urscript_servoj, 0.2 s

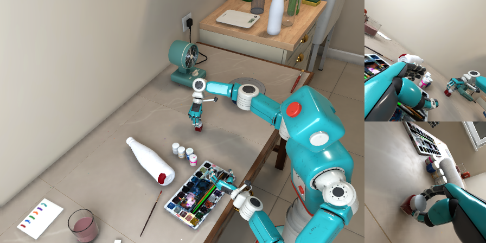R joints 102 71 -87 41 125 -91 -85, 358 -395 39, -1 2 -100, 54 84 1, 24, tips 10 13 82, 15 48 83, 4 47 82, -6 27 39, -14 27 36. L joints 76 37 -89 118 130 20 25, 344 -85 99, -18 -98 8, -98 17 -7, 52, tips 0 -2 81, 12 -65 82, 2 -63 82, -9 -63 80, -18 -63 71. Torso joints 180. Camera 547 554 966, -9 -72 -69, -98 19 -7
servoj([1.7722, 1.2333, -1.5257, 0.7225, 2.1876, -1.5821, -1.4851]) # right
rq_move(157) # right
set_thumb([0.010, 0.013, 0.082]) # right
set_index([0.015, 0.048, 0.083]) # right
set_middle([0.004, 0.047, 0.082]) # right
set_ring([-0.006, 0.027, 0.039]) # right
set_little([-0.014, 0.027, 0.036]) # right
servoj([1.3266, 0.6488, -1.5463, 2.0587, 2.2653, 0.3509, 0.4441]) # left
rq_move(45) # left
set_thumb([0.000, -0.002, 0.081]) # left
set_index([0.012, -0.065, 0.082]) # left
set_middle([0.002, -0.063, 0.082]) # left
set_ring([-0.009, -0.063, 0.080]) # left
set_little([-0.018, -0.063, 0.071]) # left
set_torso([0.180])

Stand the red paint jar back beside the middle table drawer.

servoj([1.7707, 1.2331, -1.5262, 0.7228, 2.1876, -1.5806, -1.4848]) # right
rq_move(148) # right
set_thumb([0.010, 0.011, 0.082]) # right
set_index([0.015, 0.051, 0.083]) # right
set_middle([0.004, 0.050, 0.083]) # right
set_ring([-0.006, 0.028, 0.039]) # right
set_little([-0.014, 0.027, 0.034]) # right
servoj([1.3279, 0.6490, -1.5470, 2.0592, 2.2668, 0.3512, 0.4436]) # left
rq_move(47) # left
set_thumb([-0.001, -0.002, 0.080]) # left
set_ring([-0.009, -0.062, 0.081]) # left
set_little([-0.018, -0.064, 0.070]) # left
